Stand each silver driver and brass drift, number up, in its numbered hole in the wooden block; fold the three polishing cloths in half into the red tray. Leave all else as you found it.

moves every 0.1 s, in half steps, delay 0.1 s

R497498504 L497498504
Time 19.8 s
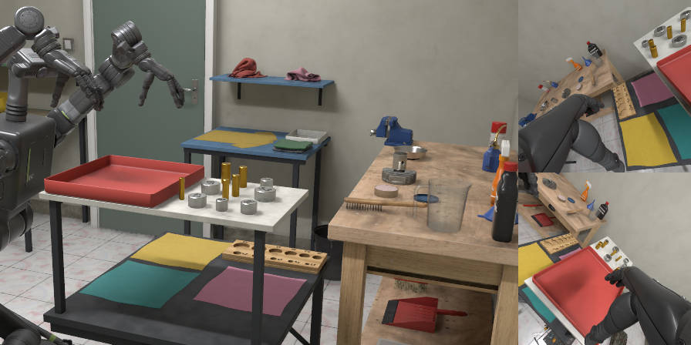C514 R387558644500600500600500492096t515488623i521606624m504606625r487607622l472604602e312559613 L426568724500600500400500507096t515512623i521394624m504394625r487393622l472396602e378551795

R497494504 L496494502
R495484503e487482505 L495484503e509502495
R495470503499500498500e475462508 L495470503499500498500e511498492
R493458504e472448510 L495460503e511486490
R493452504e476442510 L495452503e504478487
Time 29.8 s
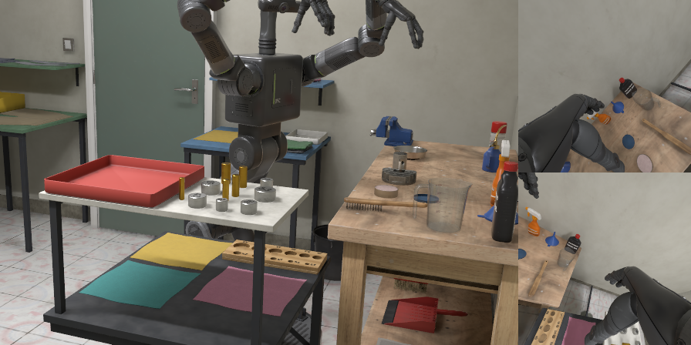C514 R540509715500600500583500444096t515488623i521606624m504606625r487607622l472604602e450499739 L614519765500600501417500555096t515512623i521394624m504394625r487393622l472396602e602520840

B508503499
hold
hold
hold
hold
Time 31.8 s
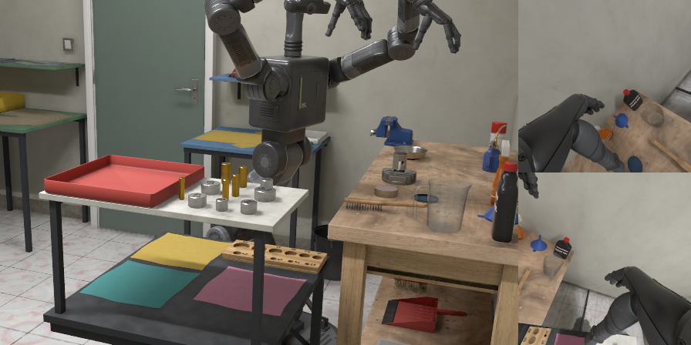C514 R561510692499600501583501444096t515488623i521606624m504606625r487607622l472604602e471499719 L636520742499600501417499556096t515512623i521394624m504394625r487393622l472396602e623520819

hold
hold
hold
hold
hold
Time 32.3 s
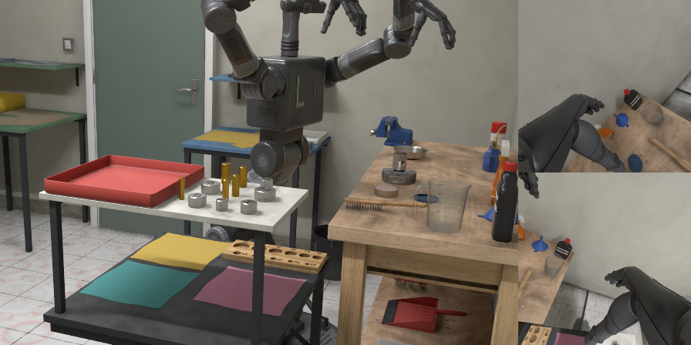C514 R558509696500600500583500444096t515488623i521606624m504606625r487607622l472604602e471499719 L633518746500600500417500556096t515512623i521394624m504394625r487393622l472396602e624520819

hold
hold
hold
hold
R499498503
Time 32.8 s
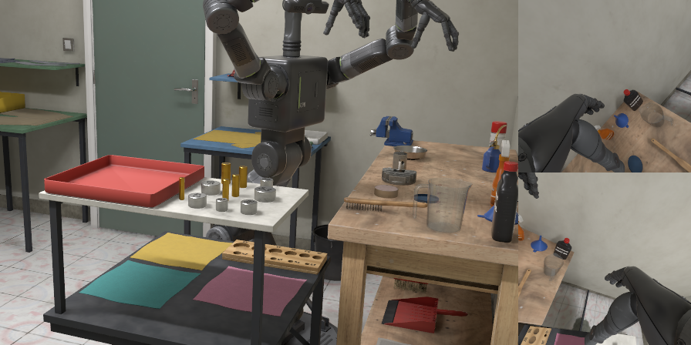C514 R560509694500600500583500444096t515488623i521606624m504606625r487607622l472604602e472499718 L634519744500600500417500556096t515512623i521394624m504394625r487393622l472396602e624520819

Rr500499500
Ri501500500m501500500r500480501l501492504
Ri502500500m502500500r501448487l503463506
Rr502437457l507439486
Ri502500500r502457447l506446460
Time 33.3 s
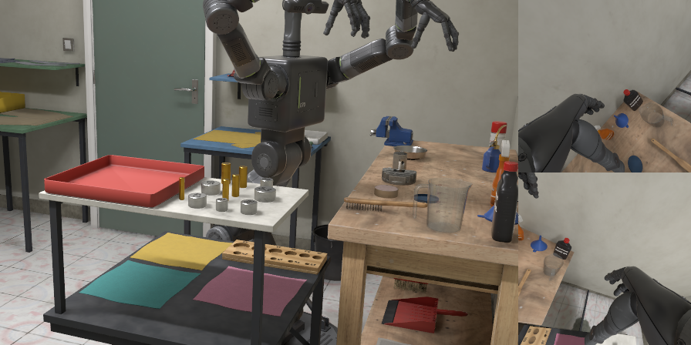C514 R560510694500600500583500444096t515488623i522605624m505606625r488568617l473580609e472499718 L634519744500600501417500556096t515512623i521394624m504394625r487393622l472396602e624520819

Rr502485460l505473455
Rr501499486l501496473
Rr500500498l500500491
Rt500502501i500494501m500497500r500500497l500500495
R494506497500504500500t500508501i500489501m500492500
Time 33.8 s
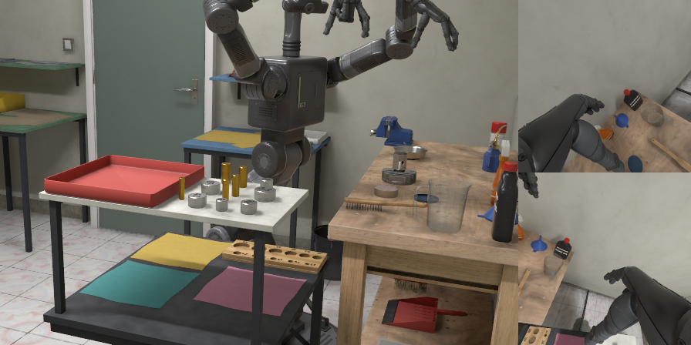C514 R559509694500600500583500444096t515488623i524605624m506606625r490540569l479539563e472499718 L634519744500600500417500556096t515512623i521394624m504394625r487393622l472396602e624520819

R486514491500508500500t500511501i500486501m500488500
R477524483500514500500t500512501i500488500m500488500
R469530476500518500500t500512500i500489500m500488500
R461540468500522500500t500512500i500496500m500488500
R455546462500526500500t500505500i500496500m501495500
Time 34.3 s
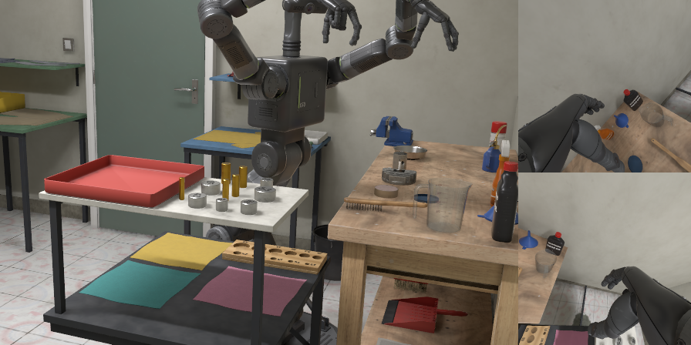C514 R554516689500600501576500435069t515504625i524586626m506589625r490540566l479539560e468502717 L634519744500600500417500556096t515512623i521394624m504394625r487393622l472396602e624520819

R455550461498528501500t500505500i500497500m501495500
R455550461498528501500t500504500m500498500r500501500
R455550461500528500500t500515499i499493500m500493499r500501498l500501498
R456550460500528500500t499500500i500499500m500499500r500501500l501500500
R456550460499528503500t500498500i500501500
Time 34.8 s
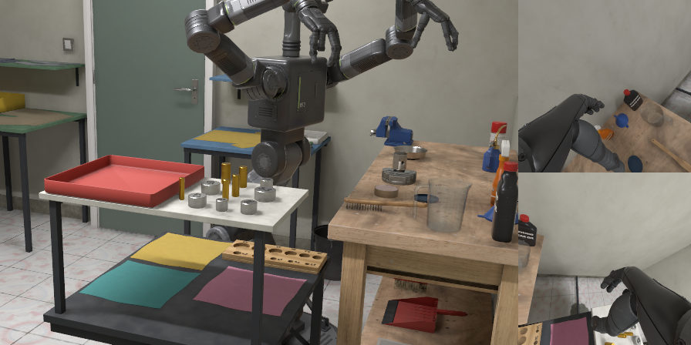C514 R542529678501600501557500418049t515516624i523580626m506581625r490540565l478539559e459513714 L634519744500600500417500556096t515512623i521394624m504394625r487393622l472396602e624520819

R455548458499528503500r500500501l500500501
R454548459500528500500
R455550461500526500500
R455550461498526501500
R456550460498528501500
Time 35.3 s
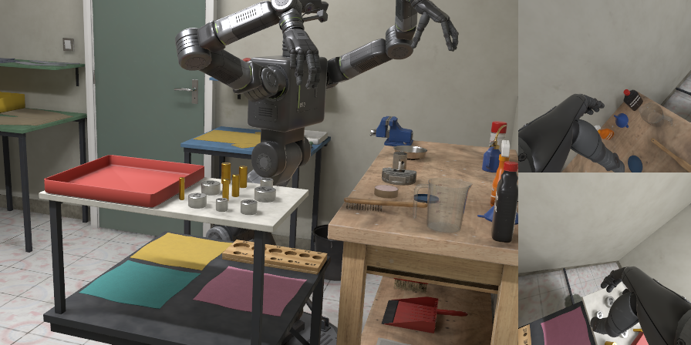C514 R530543666501600501536500407056t515512624i524582626m507582625r490541566l478539560e453525711 L634519744500600500417500556096t515512623i521394624m504394625r487393622l472396602e624520819

R456550460499528503500
R454550459501528502500
R454548459500528500500
R456548460498528501500
R455550461499528503500
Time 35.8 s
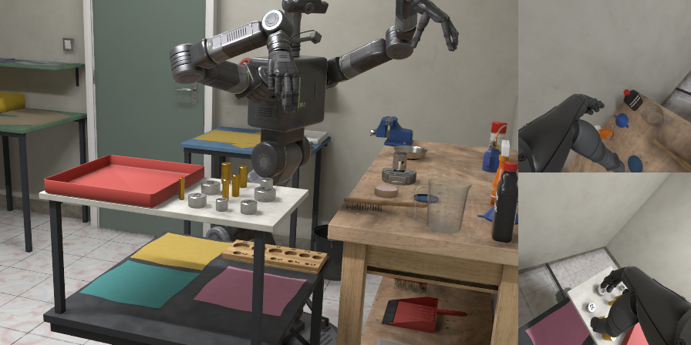C514 R520556655501600501513501401056t515511624i524582626m507582625r490541566l478539560e449536710 L634519744500600500417500556096t515512623i521394624m504394625r487393622l472396602e624520819

R455548461498528501500
R461542464498524501500
R465536468498520501500
R475528477500516500500
R484518486500512500500
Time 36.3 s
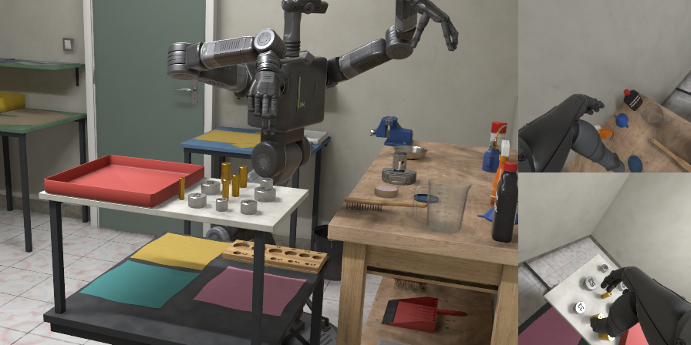C514 R508569644500600500489500401056t515511624i524582626m507582625r490541566l478539560e446534713 L634519744500600500417500556096t515512623i521394624m504394625r487393622l472396602e624520819

R493506495
R498500501
hold
hold
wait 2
R502494504
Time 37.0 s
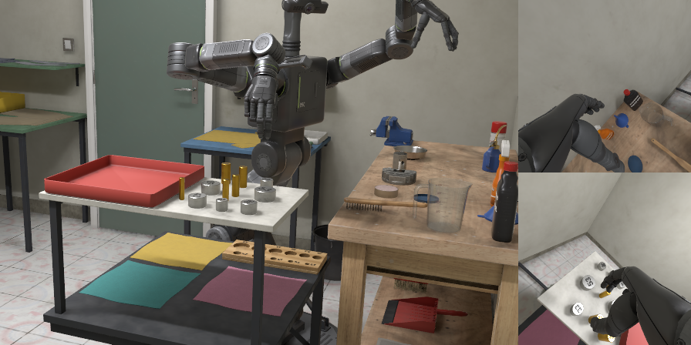C514 R506571642500600500485500401056t515511624i524582626m507582625r490541566l478539560e446534713 L634519744500600500417500556096t515512623i521394624m504394625r487393622l472396602e624520819

hold
hold
hold
R501506502500498500500t500501500i500499500m500499500
R501514502500494500500
R501524502500488500500
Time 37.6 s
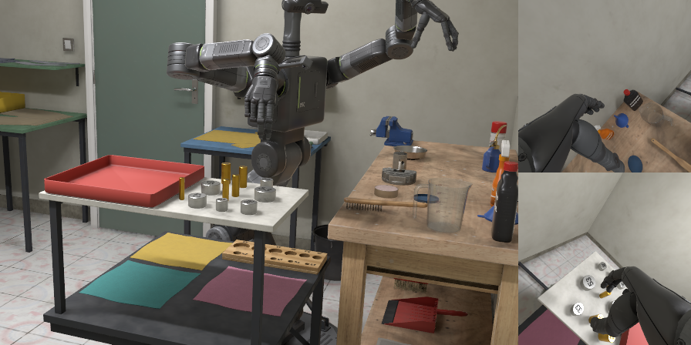C514 R507572642500600500486500401055t515512624i524582626m507582625r490541566l478539560e446534713 L634519744500600500417500556096t515512623i521394624m504394625r487393622l472396602e624520819

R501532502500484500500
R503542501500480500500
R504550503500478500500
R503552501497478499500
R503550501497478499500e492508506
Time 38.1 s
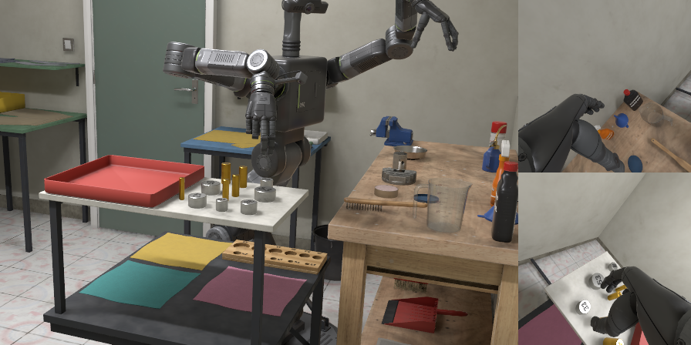C514 R507583642500600501503501400054t515512624i524581626m506582625r490541566l478539560e444534715 L634519744500600500417500556096t515512623i521394624m504394625r487393622l472396602e624520819

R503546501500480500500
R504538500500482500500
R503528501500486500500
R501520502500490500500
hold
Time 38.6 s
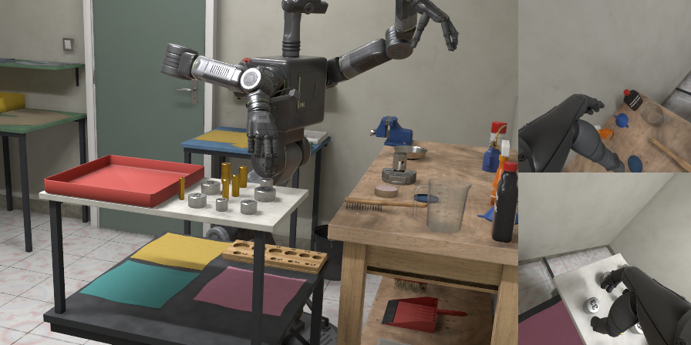C514 R508594642500600500519500402054t515512624i524581626m506582625r490541566l478539560e443535716 L634519744500600500417500556096t515512623i521394624m504394625r487393622l472396602e624520819

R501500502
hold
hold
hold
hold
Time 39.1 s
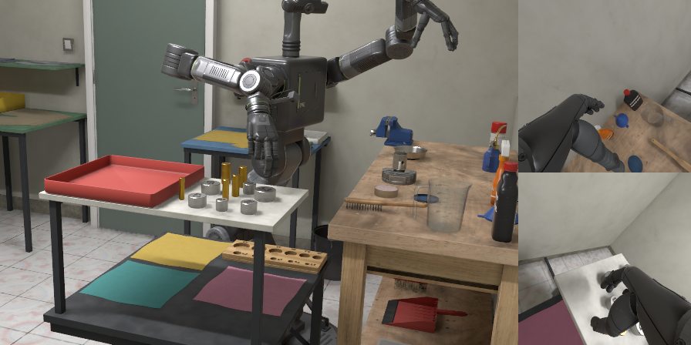C514 R508594641500600500520500402054t515512624i524581626m506582625r490541566l478539560e443535716 L634519744500600500417500556096t515512623i521394624m504394625r487393622l472396602e624520819

R502486504t500499500i500501500m500501500
R500472504500502500500t500498500i500502500m500502500
R498456501500506500500
R494448497500508500500
R484448486500510500500
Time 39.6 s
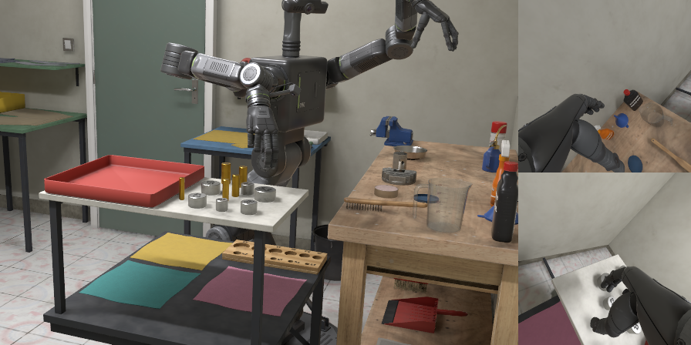C514 R507588641500600500517500401057t515511624i524583626m507583625r490541566l478539560e442535717 L634519744500600500417500556096t515512623i521394624m504394625r487393622l472396602e624520819

R470458473500512500500t500499500i500501500m500501500
R455474458500514500500
R444490446498514501500t500498500m500501500
R440496441498514501500t500499500
R437496440500516500500t500499500i500501500m500501500e510516484
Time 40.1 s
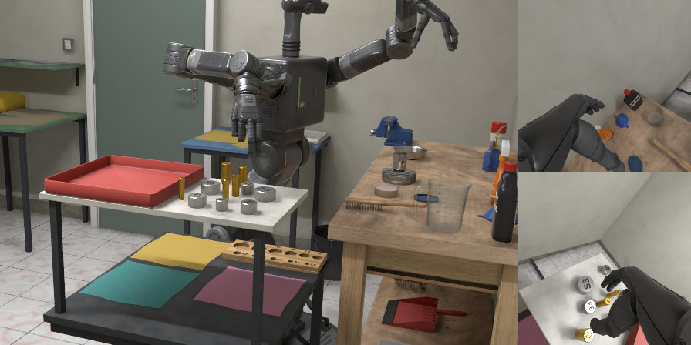C514 R497581631500600500506500400059t515510624i524584626m507584625r490541566l478539560e443534716 L634519744500600500417500556096t515512623i521394624m504394625r487393622l472396602e624520819

R438496442500516500500t500499500e512520480
R441498443498514501500i500501500m500501500e515524476
R440496441498516501500t500499500
R438496442498516501500t500499500i500501500m500501500
R438498442498516501500
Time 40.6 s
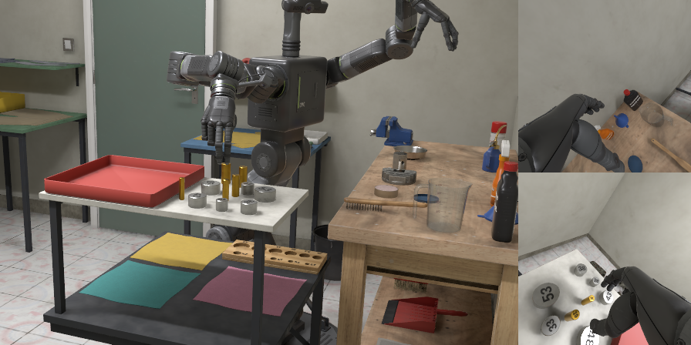C514 R481581614501600501492501400061t515509624i524585626m507585625r490541566l478539560e447539710 L634519744500600500417500556096t515512623i521394624m504394625r487393622l472396602e624520819

R441502443498514501500t500499500i500501500m500501500
R451516453498514501500
R462530466498512501500
R478540480498510501500
R490546494
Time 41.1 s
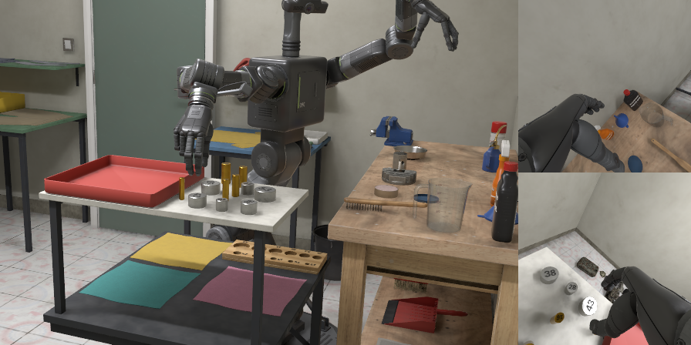C514 R467586601501600500480500402063t515508624i524586626m507586625r490541566l478539560e455548703 L634519744500600500417500556096t515512623i521394624m504394625r487393622l472396602e624520819

R496540502498504501500
R500528504
R500514504500502500500
hold
hold
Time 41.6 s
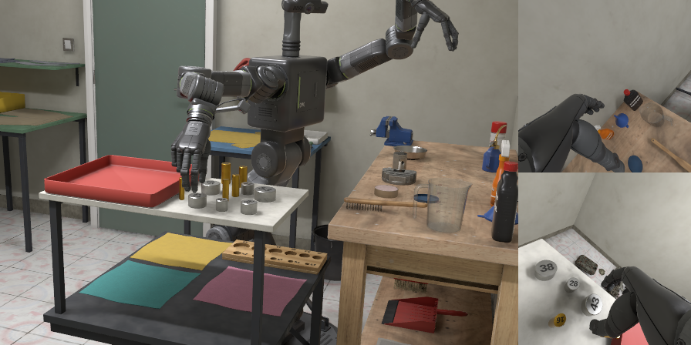C514 R467594601500600500477500403063t515508624i524586626m507586625r490541566l478539560e455548702 L634519744500600500417500556096t515512623i521394624m504394625r487393622l472396602e624520819

hold
R502504504t500502500i500498500m500498500
R502512504t500504500i500499500
R502522504t500501500
R502526504
R501524502t500499500
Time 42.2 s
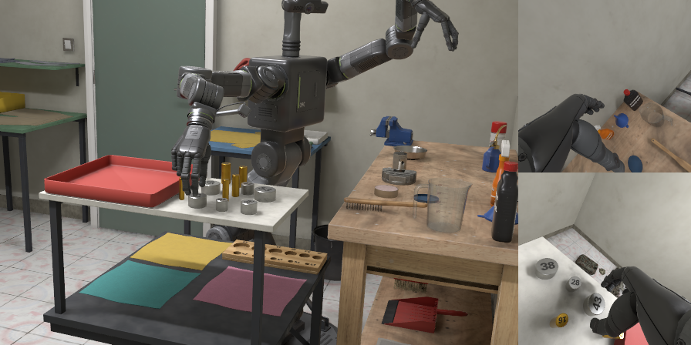C514 R467597601500600500477500403060t515510624i524585626m507584625r490541566l478539560e455549702 L634519744500600500417500556096t515512623i521394624m504394625r487393622l472396602e624520819

R499516503
R500508504
R500500504
hold
Rt500502500i500498500m500497500
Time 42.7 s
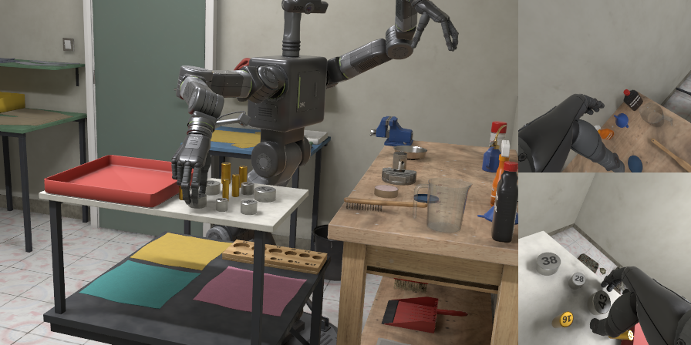C514 R467602601500600500477500403060t515509624i524585626m507584625r490541566l478539560e455549702 L634519744500600500417500556096t515512623i521394624m504394625r487393622l472396602e624520819

Rt500505500i500496500m500495500
Ri500496500m500495500
Rt500504500i500495500m500495500
Rt500504500i500495500m500495500
Rt500504500i500495500m500495500
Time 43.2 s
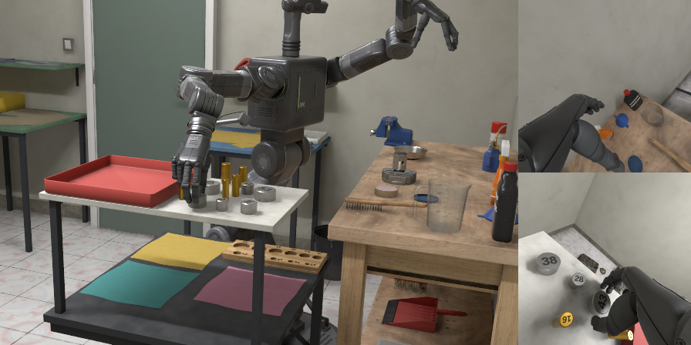C514 R467602601500600500477500403051t515514624i524580626m507579625r490541566l478539560e455549702 L634519744500600500417500556096t515512623i521394624m504394625r487393622l472396602e624520819

Rt500504500i500494500m500495500
Rt500504500i500494500m500495500
Rt500504500i500494500m500495500
Rt500501500i500494500m500498500
Rt500504499i500497499m500498499
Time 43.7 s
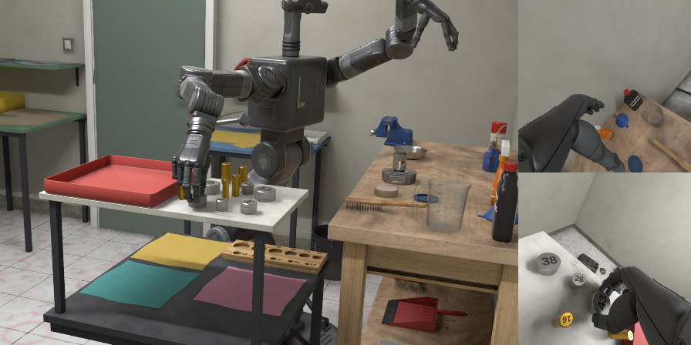C514 R467602601500600500477500403038t515518625i524572626m507571626r490541566l478539560e455549702 L634519744500600500417500556096t515512623i521394624m504394625r487393622l472396602e624520819

Rt501513497i499495498m500495498r500500498l501500498
Rt502522495i499492498m499492497r500500497
Rt502523495i499490498m499491497l501500497
Ri499488498m500490497r500500497
Rm500489497r500500497l501500497
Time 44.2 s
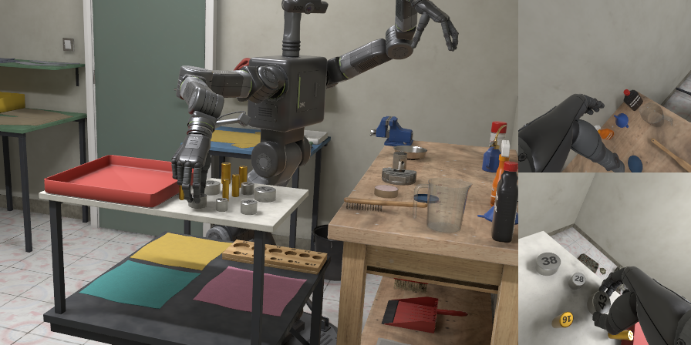C514 R467602601500600500477500403035t515521624i524571625m506571625r490540563l479539557e455549702 L634519744500600500417500556096t515512623i521394624m504394625r487393622l472396602e624520819

Ri498488497
Rr500500497l500500498
Rl500500498
hold
R500488504m500490497r500501497l500501498
R500480504
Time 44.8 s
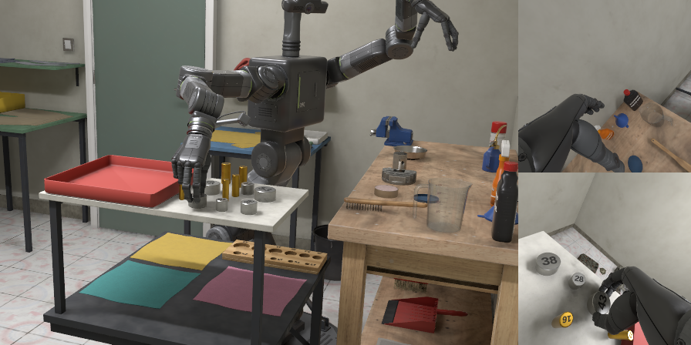C514 R467602601500600500477500403035t515520624i524571625m506570625r491540559l479539553e455549702 L634519744500600500417500556096t515512623i521394624m504394625r487393622l472396602e624520819

R500470504
R502466504
R502468504r499501499l500501499
R500476504
R499486503
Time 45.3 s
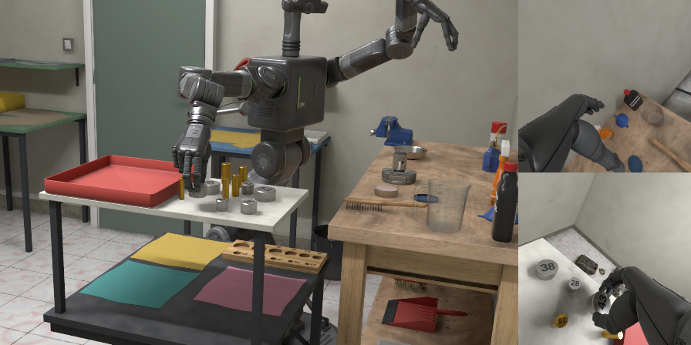C514 R467595601500600500477500403035t515520624i524571625m506570625r490542556l479541551e455549702 L634519744500600500417500556096t515512623i521394624m504394625r487393622l472396602e624520819

R499492503
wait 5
R500496504
hold
hold
R500482504
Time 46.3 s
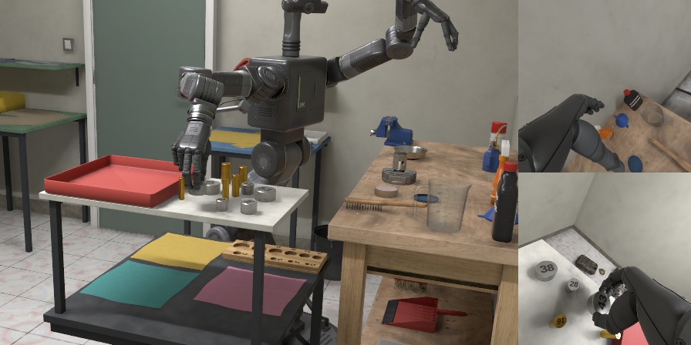C514 R467594601500600500477500403035t515520624i524571625m506570625r490542556l478541551e455549702 L634519744500600500417500556096t515512623i521394624m504394625r487393622l472396602e624520819

R501468506
R503454510
R508448516
R518450531
R532460549e473470526
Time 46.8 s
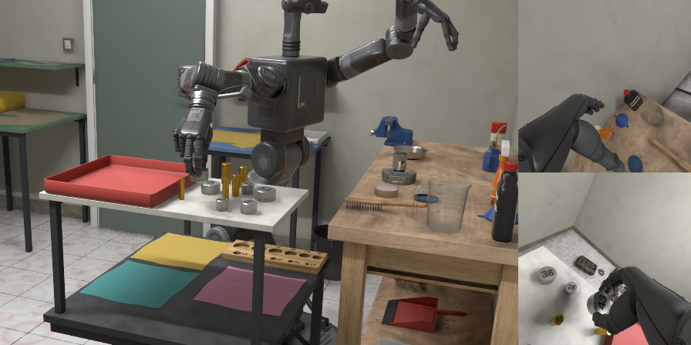C514 R468585602500600500477500403035t515520624i524571625m506570625r490542556l478541551e455548702 L634519744500600501417500556096t515512623i521394624m504394625r487393622l472396602e624520819

R543476565
R551488577500500500500
R554496582
R555498580
R557496579e481478528
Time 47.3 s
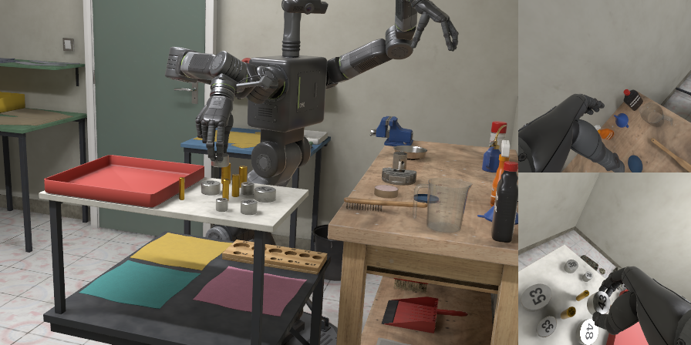C514 R479581618500600499477499403035t515520624i524571625m506570625r490542556l478541551e446537712 L634519745500600500417500556096t515512623i521394624m504394625r487393622l472396602e624520819

R557496579e483484524
R554496578e488486520
R557496579
R557494579
R557494579
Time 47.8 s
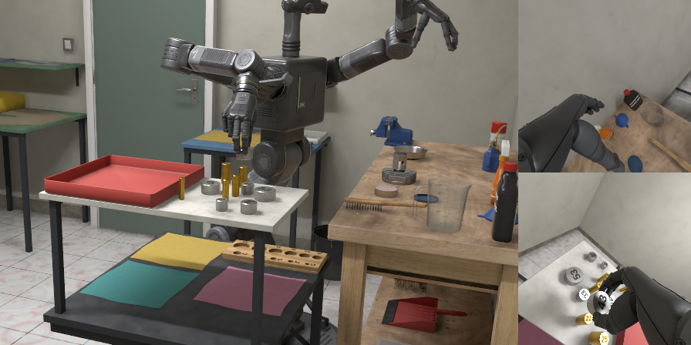C514 R494581640500600499476499403035t515520624i524571625m506570625r490542556l478541551e442531719 L634519744500600501417500556096t515512623i521394624m504394625r487393622l472396602e624520819

R554496578
R556500577
R559508573e508510485
R562514571e513520473
R562520567
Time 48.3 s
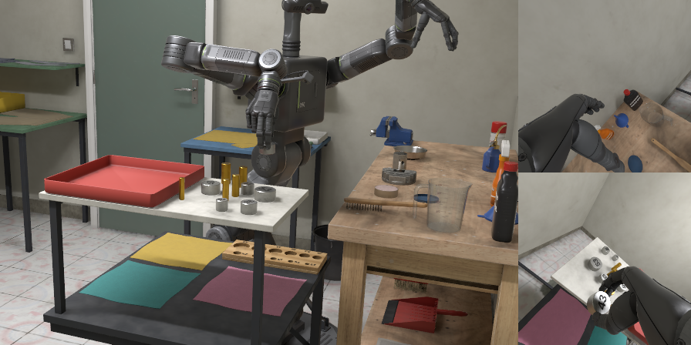C514 R507582658500600499476499403035t515520624i524571625m506570625r490542556l478541551e442530719 L634519745500600500417500556096t515512623i521394624m504394625r487393622l472396602e624520819

R561528565
R555538557
R544548549502502499500
R528564537502506499500
R515578528500506500500
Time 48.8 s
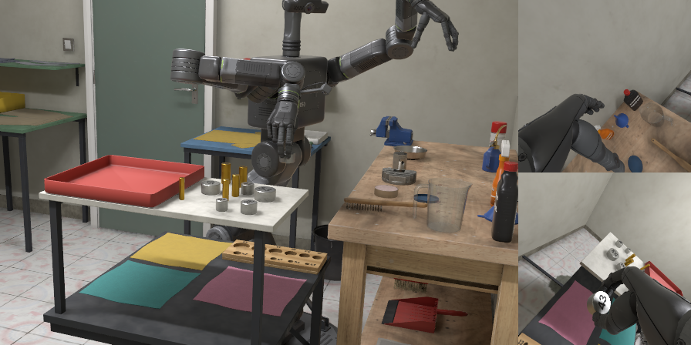C514 R522593675500600500475500403035t515520624i524571625m506570625r490542556l478541551e449538709 L634519744500600500417500556096t515512623i521394624m504394625r487393622l472396602e624520819

R508586523500506500500
R507588521500508500500t500521495r500501500
R506588520500508500500
R506590520500508500500
R507586521500508500500
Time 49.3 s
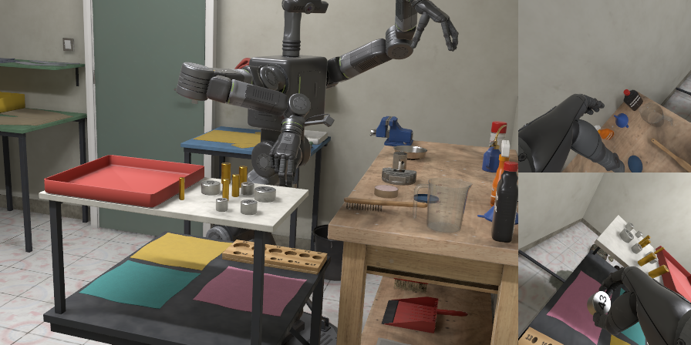C514 R524614679500600500469500405035t514520624i524571625m506570625r490542556l478541551e455547702 L634519744500600500417500556096t515512623i521394624m504394625r487393622l472396602e624520819

R504586525500508500500
R500578534500508500500
R495574547500508500500t503521495
R493566560500508500500
R490562568500508500500
